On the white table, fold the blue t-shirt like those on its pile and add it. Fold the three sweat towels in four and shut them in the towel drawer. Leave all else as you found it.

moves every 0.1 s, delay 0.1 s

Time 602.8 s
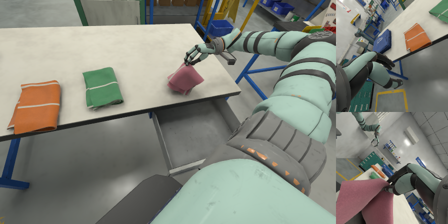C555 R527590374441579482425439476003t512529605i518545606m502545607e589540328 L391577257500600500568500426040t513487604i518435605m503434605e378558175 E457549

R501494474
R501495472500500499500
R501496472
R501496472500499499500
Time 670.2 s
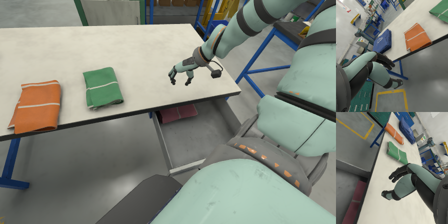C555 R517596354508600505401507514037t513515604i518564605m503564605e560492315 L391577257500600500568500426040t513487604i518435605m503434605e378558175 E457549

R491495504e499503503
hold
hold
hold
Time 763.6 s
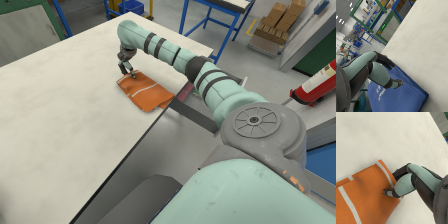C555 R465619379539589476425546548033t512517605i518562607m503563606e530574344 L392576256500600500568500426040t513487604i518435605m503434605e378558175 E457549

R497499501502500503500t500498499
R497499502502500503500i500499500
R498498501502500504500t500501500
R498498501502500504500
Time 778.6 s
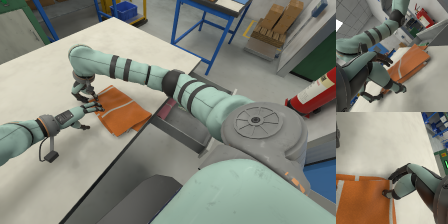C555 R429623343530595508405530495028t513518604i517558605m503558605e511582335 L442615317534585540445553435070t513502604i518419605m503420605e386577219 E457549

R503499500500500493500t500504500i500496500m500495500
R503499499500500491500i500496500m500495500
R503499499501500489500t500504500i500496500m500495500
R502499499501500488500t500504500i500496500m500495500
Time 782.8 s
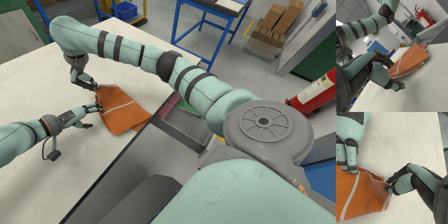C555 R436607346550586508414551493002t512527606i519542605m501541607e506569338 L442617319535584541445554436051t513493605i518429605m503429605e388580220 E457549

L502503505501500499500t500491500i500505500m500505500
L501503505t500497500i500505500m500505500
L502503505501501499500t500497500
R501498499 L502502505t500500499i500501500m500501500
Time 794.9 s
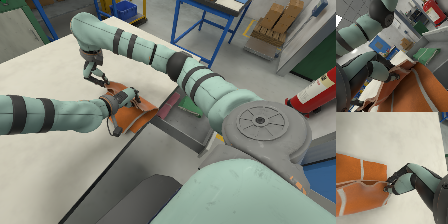C555 R444608352547588509414548482002t513527605i519542605m501541607e513570341 L478608334528586542451551429003t513472606i521458606m502456607e415534260 E457549

R497505493e491506494 L496506490502501498500
R497505493501499498500 L496506491502501498500
R497505493 L495506491502501499500
R497506493500500498500 L495506491502501499500
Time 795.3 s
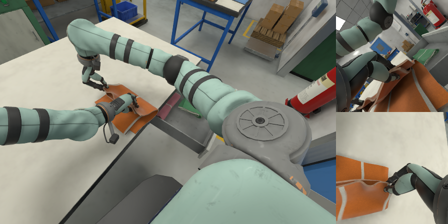C555 R442611350549586511416551481002t513527606i519542605m501541607e511572339 L476612331531584544452554431003t513472606i521458606m502456607e411539258 E457549

R497506493500500498500 L496506491503500498500
R497506493 L496507491503500498500
R497506493501500499500 L496507491502501498500
R497506494501500498500 L496506492502501498500e488519491
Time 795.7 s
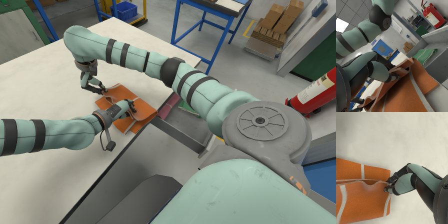C555 R441615347552585511417553481002t513527606i519542605m501541607e508574338 L474616327534581547452558434003t513472605i521458606m502456607e405547254 E457549

R498505495 L497505493502501498500i495513494
R498503496 L497503495502501499500
R499501496 L498502496
R500500497 L500501497501500499500i493511495
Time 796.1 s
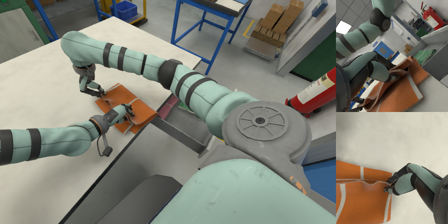C555 R440617346553584512418554481002t513527606i519542605m501541607e507575337 L472618325536579549453561436002t513472605i523459605m502456607e403551252 E457549

R501499498500500499500 Lt502478492
hold
hold
R502497501i498489495 L501498499
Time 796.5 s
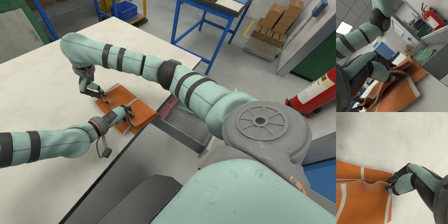C555 R440618345554584512419555481002t513527606i519542605m501541607e507575337 L472619325537579550453562437002t512472605i523459605m502456607e402552251 E457549

R504495503t501514495i498496498m502498497 Lt501486495i495506497m501502497
Rt500500498i499509500m501511499 L502498500t501501499i496492501m501490499
R502497500t499490499i498517500m500521500 L502497501t501511499i496481500m501483499
R502497500t500487499i500520499m501517499 L502496501t501514499i498481500
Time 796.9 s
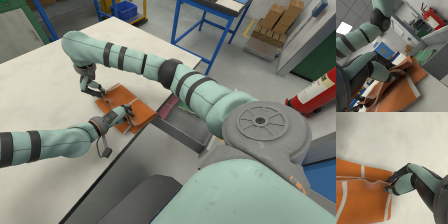C555 R441617346554584512419555481004t513528605i519544606m502543606e507574337 L472618325537579550453562437004t512471605i520456606m503453606e402552252 E457549

R502497499t500488500i499516499m501513499 L502496501t501513500i498483499m501488500
R502497499t500495500i499508500 L502497501t500506500i499493500m500495500
R502497499i499502500 L501497500
R499497498 L499496497
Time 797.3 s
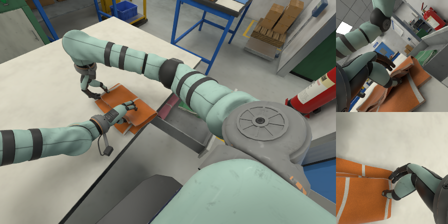C555 R442616347554584512419555481034t513516604i518563605m503562605e508574337 L473618326537579550453562437035t513484604i518437605m503437606e403552252 E457549

R496497498i500499500 L498496494i500501500
R495497498 L497497493
R495497497 L496497492
R494497497 L496498491
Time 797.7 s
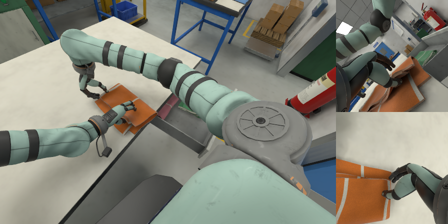C555 R440616346554583512419555481035t513516604i518563605m503563605e507574337 L472617324537579550453562437035t513485605i517437606m503437606e402551251 E457549

R493498497 L495499491
R493499497 L495499491
R493498497 L495498491
R493498497 L496498491
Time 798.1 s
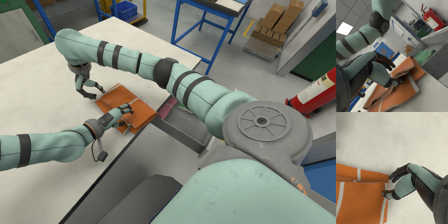C555 R437616346554583512419555481034t513516604i518563605m503563605e504573336 L470617321537579550453562437035t513485605i517437606m503437606e399550249 E457549

R493498497 L496499491
R493498497 L495499491
R493499497 L496498491
R493499497 L496498491
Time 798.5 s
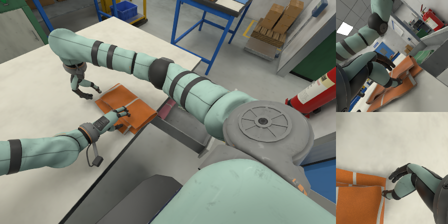C555 R434616345554583512419555481034t513516604i518563605m503563605e500572334 L467617317537579550453562437035t513485605i517437606m503437606e397550246 E457549

R494498497 L496499492
L498499495
R500498499
hold
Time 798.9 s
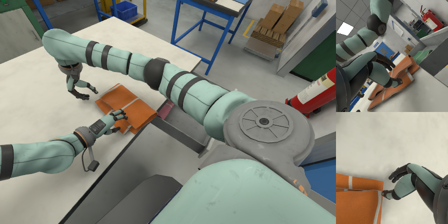C555 R431616344554583512419555481034t513516604i518563605m503563605e497571333 L466617315537579550453562437035t513485605i517437606m503437606e395549244 E457549

hold
hold
hold
R499495498500502502500 L499495497499499501500
R497492499500504504500 L497491494499498501500
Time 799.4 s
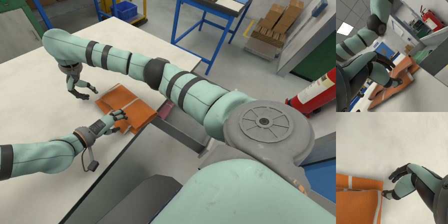C555 R431616344553584512418555482034t513516604i518563605m503563605e497571332 L466617315536579550453561436035t513485605i517437606m503437606e395549244 E457549

R495489500499506505500 L495487492498498501500
R495487500499507507500 L493485491497497502500
R496485500499509508500 L490483490497496502500
R498486501499510508500 L489483489497496502500
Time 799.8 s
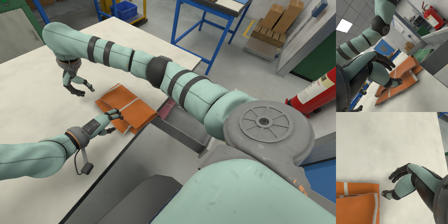C555 R428611344546588506412547489034t513516604i518563605m503563605e499571334 L462611311532581548455558432035t513485605i517437606m503437606e394541243 E457549

R500487501500510507500 L488483488496495503500
R503488502500510506500 L487484488496493503500
R505489503500511505500 L486485489496492502500
R507491505501511504500 L485485489495492502500
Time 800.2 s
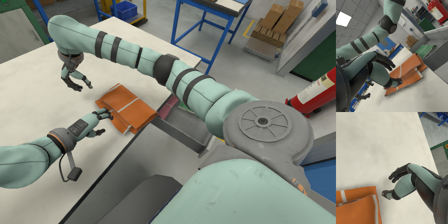C555 R428606345537593499407537504034t513516604i518563605m503563605e504571337 L456605306525585546459553425035t513485605i517437606m503437606e393529240 E457549

R509492506501511504500 L485486489495492502500
R511492508500510504500 L484487489496492502500
R512493508500509503500 L484488490496493502500
R512494507501509503500 L485490491496494502500
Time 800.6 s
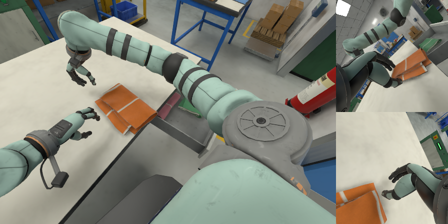C555 R432604349531595494407532519034t513516604i518563605m503563605e510571340 L448599302517589543468546417035t513485605i517437606m503437606e394518235 E457549

R510495506501507503500 L488493493497495502500
R508497504500504502500 L492495495498496501500
R505498502500502501500 L496496497
R502498500500501500500
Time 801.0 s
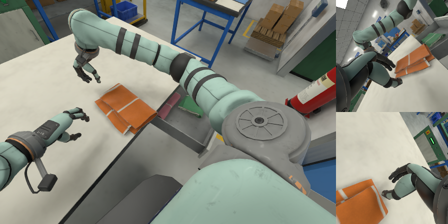C555 R435602351527596492408528528034t513516604i518563605m503563605e516571342 L443597299513591540473542414035t513485605i517437606m503437606e394511232 E457549

hold
hold
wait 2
L501499500
hold
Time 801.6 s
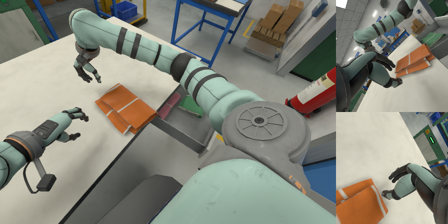C555 R436602351527596492408528528034t513516604i518563605m503563605e517571342 L443597299513591540473542414035t513485605i517437606m503437606e394511231 E457549

hold
hold
R503500500501502500500t500494500i500506500m500506500
R507502502501504500500t500489500i500511500m500511500
R510504503501506500500
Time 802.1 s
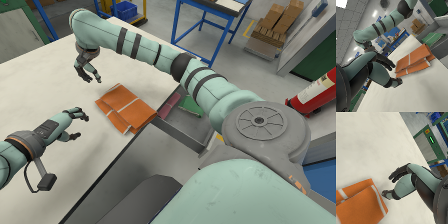C555 R436603352527596492409528530036t512515604i518563605m503564605e517571342 L443597299513591540473542414035t513485605i517437606m503437606e395511232 E457549

R513506504502508501500
R514508504503509501500
R514510504503510500500
R512511504503510500500
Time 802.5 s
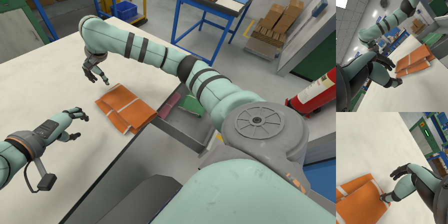C555 R441606354525597492412526541055t512505604i518573605m503573605e523573343 L443597299513591540473542414035t513485605i517437606m503437606e394511231 E457549

R510511502502510500500
R508511500502510501500
R505512499503509501500e503511496
R504513498502505500500
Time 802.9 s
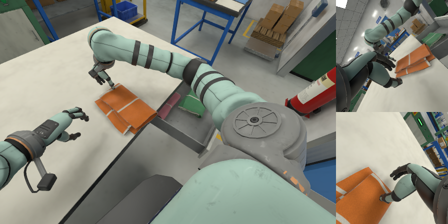C555 R445612355523597491420523555056t512505604i518573605m503573605e528576343 L443597299513591540473542414035t513485605i517437606m503437606e394511231 E457549

R503514498
R502513498
R502512498
R501510498
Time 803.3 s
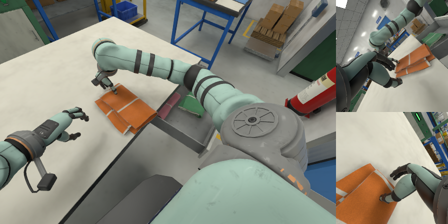C555 R446619355522597492422523559056t512505604i518573605m503573605e529580341 L443597299513591540473542414035t513485605i517437606m503437606e394511232 E457549

R501507498
hold
R500499499
hold
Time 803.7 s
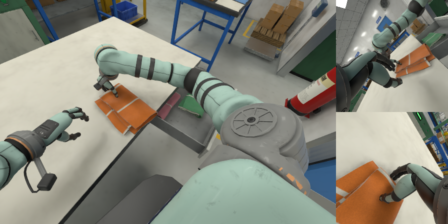C555 R447622355522597492422523559056t512505604i518573605m503573605e529582340 L443597299513591540473542414035t513485605i517437606m503437606e394511232 E457549

hold
R501498498499500499500t500504500i500496500m500497500
R502498497499500498500t500506500i500494500m500495500
R502499497499500498500t500506500i500494500
R503499497498500498500t500505500i500494500m500495500
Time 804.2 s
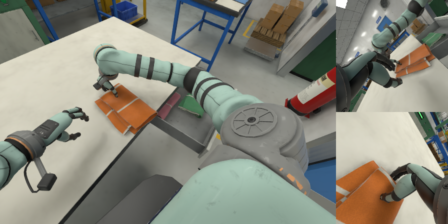C555 R447622354524597491423525559049t512508604i518569605m503570605e529581340 L443597299513591540473542414035t513485605i517437606m503437606e394511232 E457549

R503498498498500497500t500505500i500495500m500495500
R502498498498500497500i500495500m500495500
R502499497497500497500t500504500i500495500m500495500
R503499497497500496500t500504500i500496500m500495500
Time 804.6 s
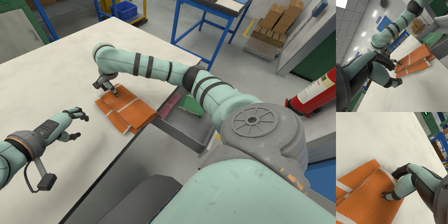C555 R448622353529595487424531557038t512513604i518563605m503564605e528580341 L443597299513591540473542414035t513485605i517437606m503437606e394511232 E457549

R503498498497500495500t501504500i500496500m500496500
R502498498496500495500t501504500i500496500m500496500
R502499497496500495500t500504500i500496500m500496500
R502499498496500494500t500504500i500496500m500496500
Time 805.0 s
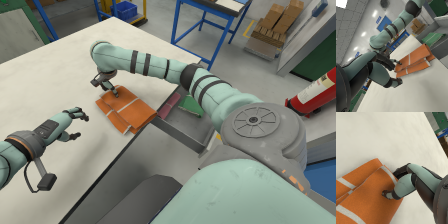C555 R449622352535592482426539556030t513517604i518559605m503560605e526579341 L443597299513591540473542414035t513485605i517437606m503437606e394511232 E457549

R502499498495500493500t500504500i500496500m500496500
R502498497495500493500t500505500i500496500m500496500
R502497497497500496500t500505500i500495500m500496500
R502497498t500505500i500495500m500496500
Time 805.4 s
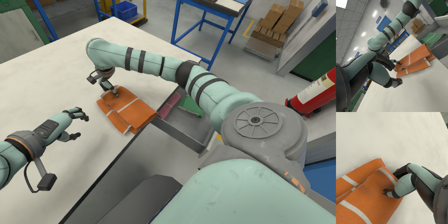C555 R450622351544587476431550552022t512521605i518555605m503555605e522577341 L443597299513591540473542413035t513485605i517437606m503437606e395511232 E457549

R503496498t500505500i500495500m500495500
R503496497500500500500t500506500i500494500m500495500
R502496498t500506500i500494500m500495500
Rt500508500i500493500m500495500
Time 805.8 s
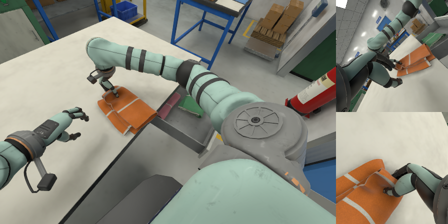C555 R451621351544586475431550552015t513523605i518551606m503551606e522576341 L443597299513591540473542414035t513485605i517437606m503437606e394511232 E457549

R500497499t500504499i500492499m500494499
Ri500490498m500493499
Ri499494498m500493499
R501497499m500493499
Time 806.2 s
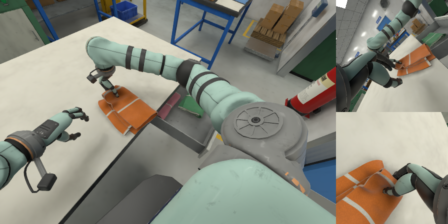C555 R451621351544586475431550552012t513522606i519546607m503547606e522576342 L443597299513591540473542414035t513485605i517437606m503437606e394511231 E457549

Rm500493499
R500497499t500507499i500496499m500496499
Rt501515496i500491497m501496497
Rt501522494i499486495m501493496
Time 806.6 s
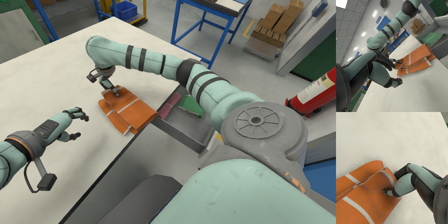C555 R451620351544586475431550552011t513521606i518546606m503544607e522576342 L443597299513591540473542414035t513485605i517437606m503437606e394511231 E457549

Rt502527491i498484493m501491495
hold
hold
Ri496487494
hold
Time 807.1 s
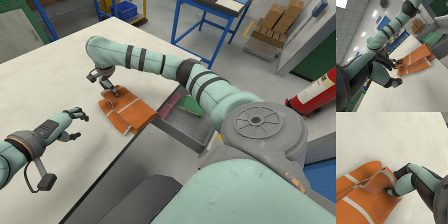C555 R451620351544586475431550552008t513523606i521542605m502544606e522576342 L443597299513591540473542414035t513485605i517437606m503437606e394511231 E457549

hold
Ri498486494
Ri499485494
hold
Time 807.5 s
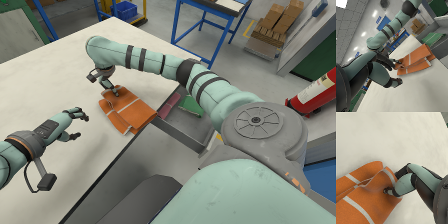C555 R451620351544586475431550552008t512523605i518544606m502543606e522576342 L443597299513591540473542414035t513485605i517437606m503437606e394511232 E457549

Rt502527491m502490496
hold
Ri496486494m501490495
Rm500490495
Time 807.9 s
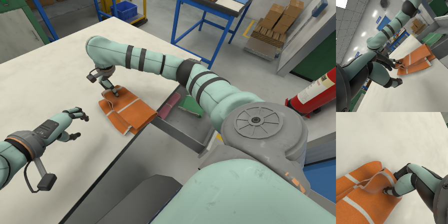C555 R451620351544586475431550552007t513522606i520542605m504543607e522576342 L443597299513591540473542414035t513485605i517437606m503437606e394511231 E457549

R500497499
R500494499t503529490i498485493
R499491500
R498489500
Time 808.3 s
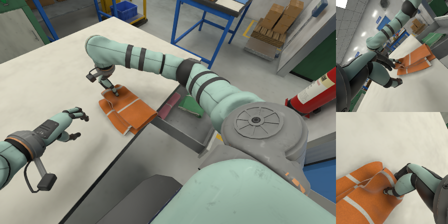C555 R451620351544586475431550552007t511522606i517542605m501542606e522575342 L443597299513591540473542414035t513485605i517437606m503437606e394511231 E457549

R498486500499501500500
R498483501
R499483501
R500482500500500501500
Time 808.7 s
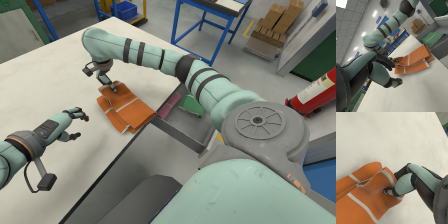C555 R450614352544586474431551552007t512523606i518542606m501542607e521572343 L443597299513591540473542414035t513485605i517437606m503437606e394511231 E457549

R500482499
R501482498501500502500
R502482498501500502500
R503482498501500502500
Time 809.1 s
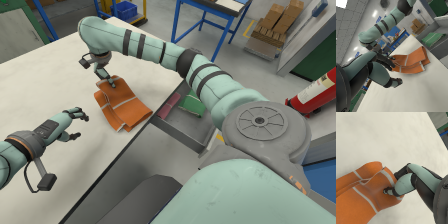C555 R450607352542587475430549553007t512523606i518542606m501542607e521568344 L443597299513591540473542414035t513485605i517437606m503437606e394511231 E457549

R503483497501500502500e502497501
R503484497501500502500
R503487497500499502500
R503490497
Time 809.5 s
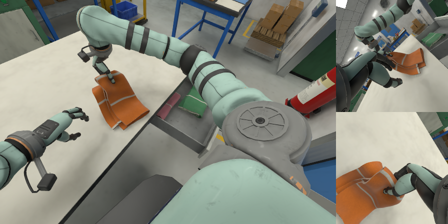C555 R451600351539589476429546553007t512523606i519542606m501542607e523565345 L443597299513591540473542414035t513485605i517437606m503437606e394511231 E457549

R502492498500500501500
hold
hold
hold
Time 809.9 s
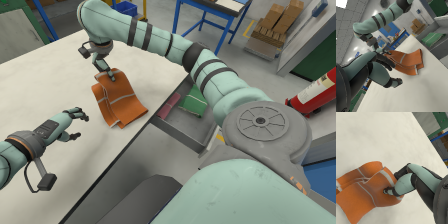C555 R452598351538590476428544553007t512523606i519542606m501542607e525564346 L443597299513591540473542414035t513485605i517437606m503437606e394511232 E457549

hold
R501494498
R502489498501500501500
R503485497
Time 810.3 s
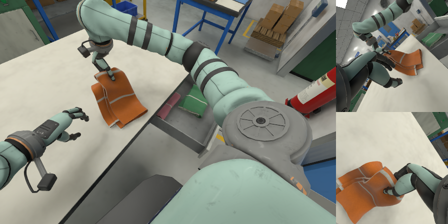C555 R452596351537590476428544553007t512523606i519542606m501542607e525564346 L443597299513591540473542414035t513485605i517437606m503437606e394511231 E457549

R505482497500500502500
R507480497500501502500
R508479496501501502500
R509479496501501503500
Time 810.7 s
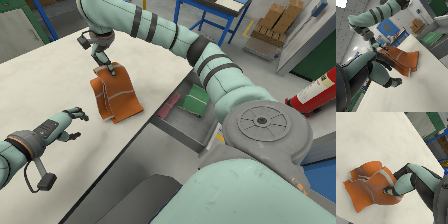C555 R454589350535591477427542554007t512523606i519542606m501543607e527559347 L443597299513591540473542414035t513485605i517437606m503437606e394511231 E457549

R509481496500500503500
R510482496500500502500
R511482496500500501500
R512483496
